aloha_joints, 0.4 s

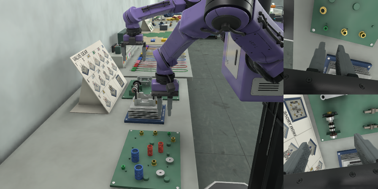R joints 130 40 48 87 -31 -95 -26, 555 -255 189, 0 0 -100, -100 3 0, 94. L joints 137 36 40 127 -49 -66 -2, 390 146 87, 0 0 -100, 100 4 0, 25. Torso joints 699. Base. Camera 379 941 496, 11 -91 -39, -99 -11 -3
[2.386, 0.622, 0.704, 2.215, -0.862, -1.151, -0.034, 0.27, 2.267, 0.701, 0.842, 1.526, -0.536, -1.663, -0.453, 1.00, 0.699, 0.000, 0.000, 0.000]

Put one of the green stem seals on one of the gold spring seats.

[2.399, 0.681, 0.617, 2.301, -0.982, -1.094, -0.004, 0.27, 2.266, 0.701, 0.842, 1.525, -0.536, -1.663, -0.453, 1.00, 0.699, 0.000, 0.000, 0.000]
